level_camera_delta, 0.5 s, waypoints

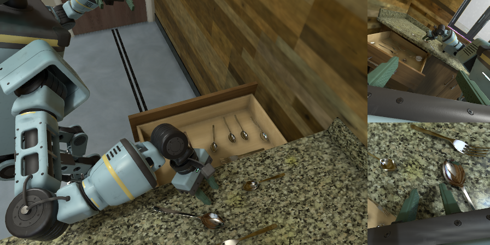R 76 678 280, 51 82 -26, -47 1 -88, 40. L -249 524 957, 43 10 -90, -84 -31 -44, 110. Camera 912, 1 79 61, 100 -1 0

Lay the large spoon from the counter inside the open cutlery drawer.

R480500488500493501500 L500500500
